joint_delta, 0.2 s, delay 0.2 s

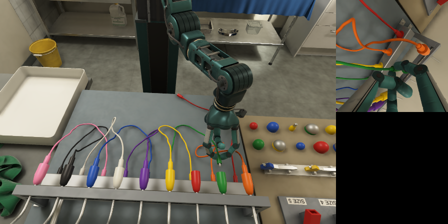R joints -26 38 61 0 -100 25, 620 226 995, 63 2 -78, 78 3 63, 21, tips 0 29 106, 12 7 150, -11 7 150. Torso joints 824. Base. Camera 876 67 1526, -61 0 -79, -3 100 3

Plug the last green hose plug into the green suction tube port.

R502525456500519518496i479488485m521488485 B500500500
